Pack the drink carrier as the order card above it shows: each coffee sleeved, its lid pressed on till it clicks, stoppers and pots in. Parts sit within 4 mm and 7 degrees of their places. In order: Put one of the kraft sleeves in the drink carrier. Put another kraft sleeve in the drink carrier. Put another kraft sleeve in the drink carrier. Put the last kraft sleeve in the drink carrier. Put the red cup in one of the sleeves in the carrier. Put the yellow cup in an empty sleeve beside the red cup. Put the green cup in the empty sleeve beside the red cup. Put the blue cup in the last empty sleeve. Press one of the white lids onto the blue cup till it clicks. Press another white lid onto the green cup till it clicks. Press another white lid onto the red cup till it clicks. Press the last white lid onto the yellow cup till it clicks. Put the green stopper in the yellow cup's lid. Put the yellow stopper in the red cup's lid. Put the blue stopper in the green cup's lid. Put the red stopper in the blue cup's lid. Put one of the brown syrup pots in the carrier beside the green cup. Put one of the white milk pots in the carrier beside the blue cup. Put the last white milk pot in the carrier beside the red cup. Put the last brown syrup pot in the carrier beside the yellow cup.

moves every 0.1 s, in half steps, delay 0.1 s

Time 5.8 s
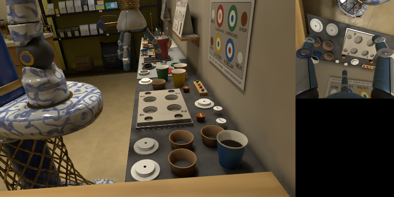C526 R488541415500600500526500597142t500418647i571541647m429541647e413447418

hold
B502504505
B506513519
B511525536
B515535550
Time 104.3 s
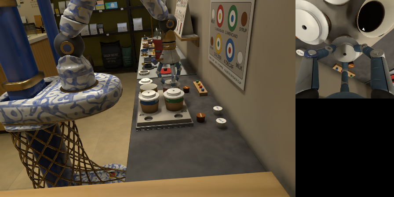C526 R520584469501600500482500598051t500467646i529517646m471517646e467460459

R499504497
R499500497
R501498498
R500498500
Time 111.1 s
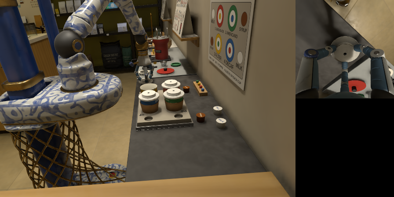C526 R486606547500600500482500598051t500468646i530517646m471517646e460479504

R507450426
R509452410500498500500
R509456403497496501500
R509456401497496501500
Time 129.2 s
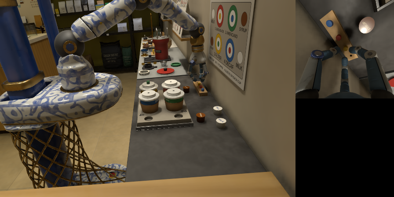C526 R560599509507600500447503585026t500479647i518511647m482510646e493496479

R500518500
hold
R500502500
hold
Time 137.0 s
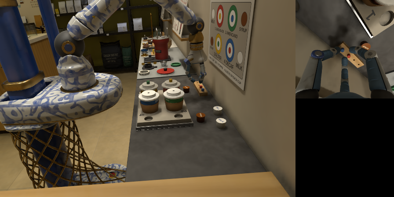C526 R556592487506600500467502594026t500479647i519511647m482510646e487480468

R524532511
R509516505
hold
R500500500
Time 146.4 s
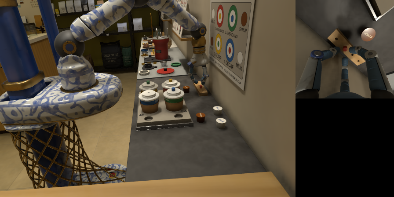C526 R560598499506600500467502594027t500478646i519511646m482511646e492491475

hold
hold
R502514501
R501528503
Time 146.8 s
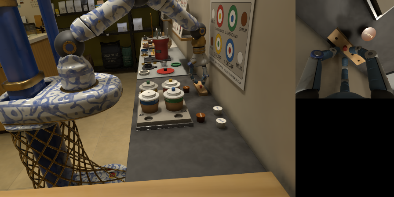C526 R560598499507600500467502594027t500478646i519511646m482511646e492491475

R501528503
R500520500
hold
hold
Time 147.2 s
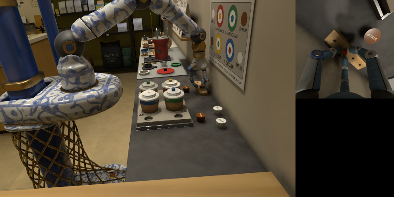C526 R561604499507600500467502594027t500478646i519511646m482511646e494495475

R500500500
hold
Rt500502500i498499500m502499500
Rt500504500i496498500m504497500
Rt500504500
Rt500504500i496498500m504497500
Rt500504500i496498500m504498500
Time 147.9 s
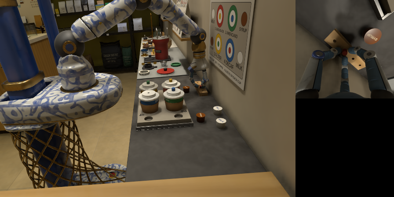C526 R561604499507600500467502594021t500482646i516509647m484509647e494495475

Rt500504500i496498500m504498500
Rt500504500i496497500m504498500
Rt500504500i496497500m504497500
Rt500501499i497498498m503498498
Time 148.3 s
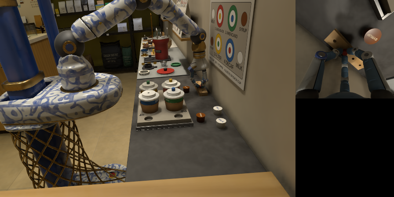C526 R561604499507600500467502594012t500486647i512507647m488507647e494495475

Rt500505497i492496495m508496495
Rt500509495i487493492m512493492
Rt500511495i487493492m513493492
R500496500
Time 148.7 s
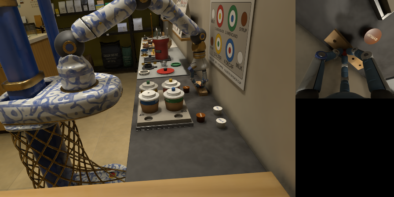C526 R561604499507600500467502594009t500487646i511506646m489506646e494495475

R500482500
R498466499t500509495
R490456492
R481452483500504500500
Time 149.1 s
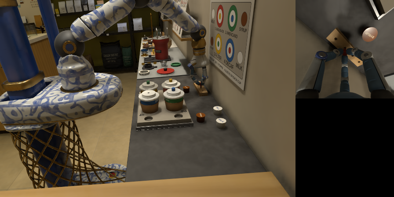C526 R560599499507600500467502594009t500487646i511506646m489506646e493492475

R461446467500508500500
R443442452499510502500e450424480
R433442442499514502500
R430446441499516502500
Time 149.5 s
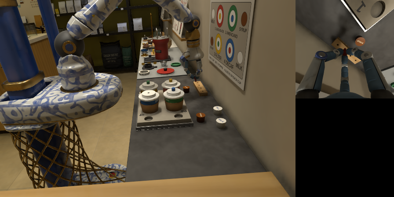C526 R550587491508600500472502596009t500487646i511506646m489506646e484479471

R427448438499516502500
R427450438499518502500
R430452441499520502500
R435456445499518502500
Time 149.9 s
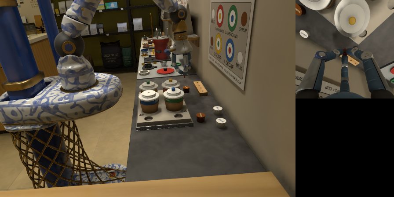C526 R534575477508600499486502599009t500487646i511506646m489506646e470463464

R439468451499516504500
R441480451499516504500
R435490443499518502500
R423496435499520502500
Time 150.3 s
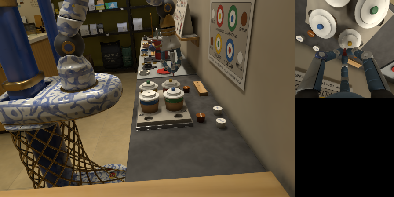C526 R521569466508600498498502600009t500487646i511506646m489506646e456454459

R418500433499520502500
R418502433499518502500
R423506437499516502500
R435510445499512502500
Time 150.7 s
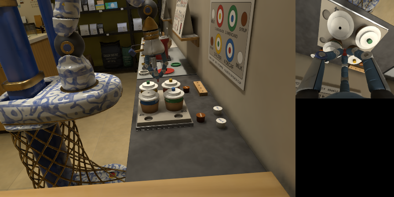C526 R503569450507600497513502599009t500487646i511506646m489506646e443449453

R456514461499508502500
R476516479
R491510490
hold
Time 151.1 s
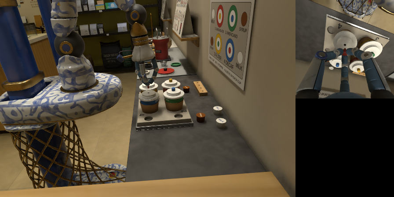C526 R494572443507600497518502598009t500487646i511506646m489506646e437448450

hold
hold
hold
R500502500
R498506499
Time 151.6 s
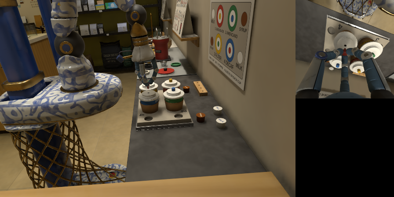C526 R494572443506600497518502598009t500487646i511506646m489506646e438448450

R498510499
R500510500
R500510500
R500510500
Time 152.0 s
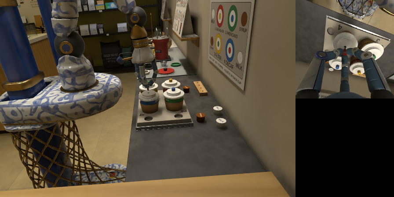C526 R494574443506600497518502598009t500487646i511506646m489506646e439448450

R500510500
R500510500
R500510500
R500510500
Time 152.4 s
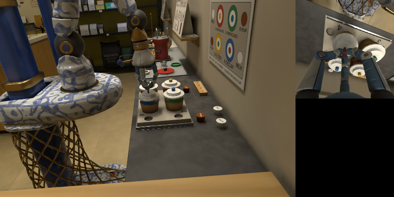C526 R494577443506600497518502598009t500487646i511506646m489506646e442449451

R500510500
R500510500
R498510499
R498510499i488492492m512494493
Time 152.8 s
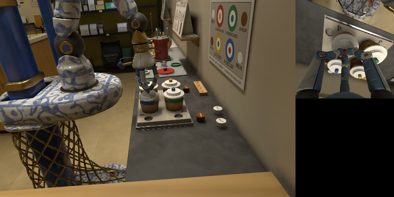C526 R494579443506600497518502598009t500487646i511506646m489506646e444450451

R500506500
R500502500
hold
hold
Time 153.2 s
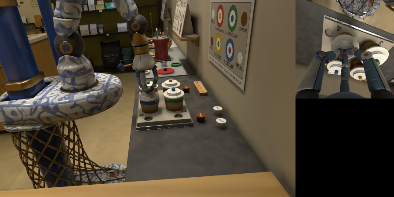C526 R494581443506600497518502598009t500487646i511506646m489506646e446450451

hold
Rt500505498i494496497m506497497
Rt500499500i499500500m501500500
R500500500499500502500i501500500m499500500
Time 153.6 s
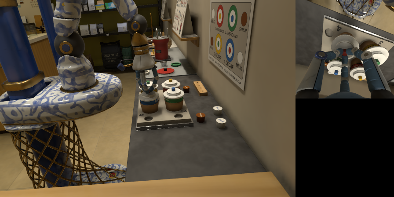C526 R494581443506600497518502598009t500487646i511506646m489506646e446450451

Rt500498500i501501500m499501500
R500498500501500503500t500498500i502501500m498501500
R502496501t500497500i503501500m498501500
R504484499502500501500t500492500i508504500m492505500
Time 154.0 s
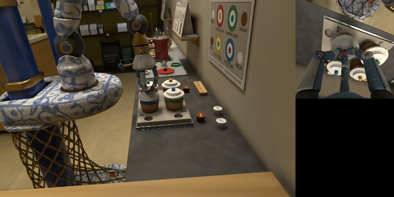C526 R494580443505600497518502598014t500485646i512507646m487507646e446450451

R512470496501500503500t500486500i512507500m488508500
R531466490t500487500i512507500m488508500
R552470485
R574480475501500503500
